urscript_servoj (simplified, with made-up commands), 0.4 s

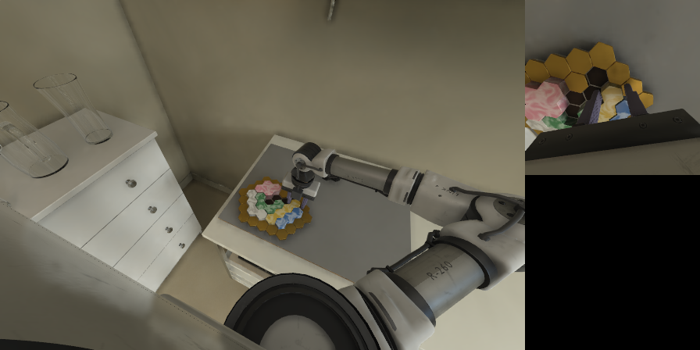R joints 49 98 -103 121 -90 75 74, 643 72 38, 0 0 -100, -4 -100 0, 41. Torso joints 635. Base. Camera 242 31 624, 61 26 -75, 40 -92 0
servoj([0.8558, 1.7033, -1.8007, 2.1190, -1.5712, 1.3028, 1.2868])
rq_move(159)
set_torso([0.635])
set_base([0.000, 0.000, 0.0000])

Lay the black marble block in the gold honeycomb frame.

servoj([0.8675, 1.7333, -1.7551, 2.1222, -1.5219, 1.3266, 1.2724])
rq_move(143)
set_base([0.000, 0.000, 0.0001])
